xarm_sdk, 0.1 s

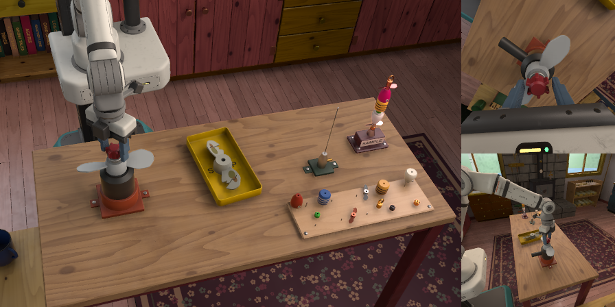R 599 -74 188, 1 0 -100, 79 61 1, 49. Camera 1519 -212 1176, -61 30 -73, 36 93 7
arm.set_servo_cartesian([598.9, -74.3, 188.4, 179.5, 0.4, 127.5])
arm.set_gripper_position(378)

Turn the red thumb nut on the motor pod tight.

arm.set_servo_cartesian([598.9, -74.7, 188.3, 179.4, 0.4, 127.4])
arm.set_gripper_position(69)
